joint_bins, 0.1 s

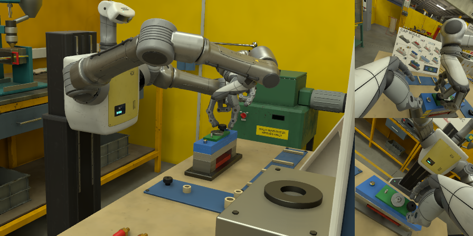R joints 110 45 -111 74 -31 99 42, 555 -112 133, 0 2 -100, -100 8 0, 34, tips 15 26 134, 26 76 135, 7 76 135, -10 43 70. L joints 55 51 -26 118 -113 63 -94, 561 18 180, -1 -81 -58, -100 2 0, 30, tips 13 -18 134, 16 -83 135, 7 -47 80, -11 -43 71. Torso joints 567. Base. Camera 964 -1408 484, -39 89 -24, 91 41 3

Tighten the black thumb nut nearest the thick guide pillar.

134 122 125 129 113 136 91 85 128 128 128 128 128 128 128 128 128 128 128 128 128 128 128 128 128 128 128 75 128 128 128 128 128 128 128 128 128 128 128 128 128 128 128 128
